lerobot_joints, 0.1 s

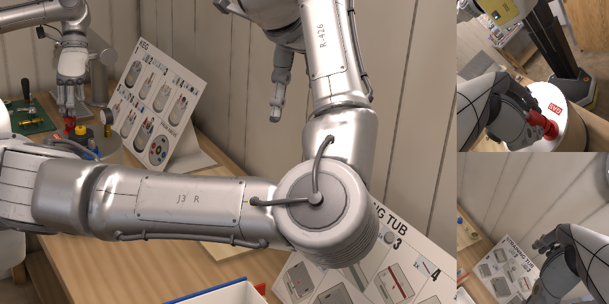R joints 62 86 -16 112 -93 99 -140, 499 -332 539, 0 0 -100, 100 0 0, 104, tips 9 -10 133, 25 112 135, 7 113 135, -11 113 131. L joints 49 71 -36 95 121 -104 -91, 534 389 265, -1 -1 -100, 64 77 -1, 17, tips 16 -34 133, 27 -67 135, 7 -66 135, -11 -47 60. Torso joints 764. Base. Camera -288 -939 980, 63 61 -48, 70 -71 3
{"right_j1.pos": 62.5, "right_j2.pos": 85.6, "right_j3.pos": -16.3, "right_j4.pos": 111.8, "right_j5.pos": -93.0, "right_j6.pos": 99.0, "right_j7.pos": -139.6, "right_grip.pos": 100, "right_thumb_x.pos": 8.8, "right_thumb_y.pos": -10.0, "right_thumb_z.pos": 133.1, "right_index_x.pos": 24.9, "right_index_y.pos": 112.2, "right_index_z.pos": 134.9, "right_middle_x.pos": 6.5, "right_middle_y.pos": 112.7, "right_middle_z.pos": 135.3, "right_ring_x.pos": -11.4, "right_ring_y.pos": 113.1, "right_ring_z.pos": 131.3, "left_j1.pos": 48.6, "left_j2.pos": 70.8, "left_j3.pos": -36.3, "left_j4.pos": 95.4, "left_j5.pos": 121.1, "left_j6.pos": -103.8, "left_j7.pos": -90.7, "left_grip.pos": 16, "left_thumb_x.pos": 15.9, "left_thumb_y.pos": -33.7, "left_thumb_z.pos": 133.3, "left_index_x.pos": 26.6, "left_index_y.pos": -66.7, "left_index_z.pos": 135.0, "left_middle_x.pos": 6.6, "left_middle_y.pos": -66.3, "left_middle_z.pos": 135.0, "left_ring_x.pos": -10.7, "left_ring_y.pos": -46.6, "left_ring_z.pos": 60.3, "t1.pos": 764.5, "forward.pos": 0.0, "left.pos": 0.0, "turn_left.pos": 0.0}

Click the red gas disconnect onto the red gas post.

{"right_j1.pos": 62.5, "right_j2.pos": 85.6, "right_j3.pos": -16.3, "right_j4.pos": 111.8, "right_j5.pos": -93.0, "right_j6.pos": 99.0, "right_j7.pos": -139.6, "right_grip.pos": 100, "right_thumb_x.pos": 8.8, "right_thumb_y.pos": -9.9, "right_thumb_z.pos": 133.1, "right_index_x.pos": 24.9, "right_index_y.pos": 112.2, "right_index_z.pos": 134.9, "right_middle_x.pos": 6.5, "right_middle_y.pos": 112.7, "right_middle_z.pos": 135.4, "right_ring_x.pos": -11.4, "right_ring_y.pos": 113.0, "right_ring_z.pos": 131.4, "left_j1.pos": 48.3, "left_j2.pos": 70.5, "left_j3.pos": -36.4, "left_j4.pos": 95.2, "left_j5.pos": 120.7, "left_j6.pos": -103.7, "left_j7.pos": -91.1, "left_grip.pos": 2, "left_thumb_x.pos": 16.8, "left_thumb_y.pos": -60.6, "left_thumb_z.pos": 122.5, "left_index_x.pos": 23.1, "left_index_y.pos": -51.4, "left_index_z.pos": 129.2, "left_middle_x.pos": 6.1, "left_middle_y.pos": -53.8, "left_middle_z.pos": 129.5, "left_ring_x.pos": -10.7, "left_ring_y.pos": -46.0, "left_ring_z.pos": 60.4, "t1.pos": 764.5, "forward.pos": 0.2, "left.pos": 0.1, "turn_left.pos": 0.0}
